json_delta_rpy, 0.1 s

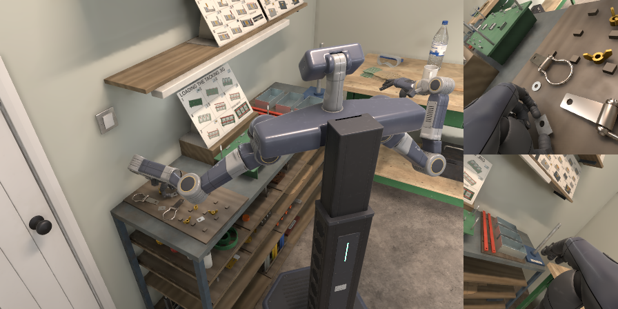R 331 -428 312, 47 12 -88, 85 22 48, 96, tips 15 -12 123, 21 106 124, 4 106 125, -13 107 122, -28 104 102. L 322 574 15, 0 0 -100, -31 95 0, 14, tips 17 -25 107, 17 -66 108, 6 -43 68, -9 -40 60, -21 -40 55. Base. Camera -910 492 1038, 81 -13 -57, -21 -98 -7

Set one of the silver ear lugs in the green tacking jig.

{"left": {"position": {"x": 1.1, "y": -2.6, "z": 12.7}, "grip": 0.00, "middle": {"middle_x": 0.0, "middle_y": 0.0, "middle_z": -1.9}, "ring": {"ring_x": 0.1, "ring_y": 0.1, "ring_z": -1.6}, "little": {"little_x": 0.0, "little_y": -0.5, "little_z": -1.3}}}
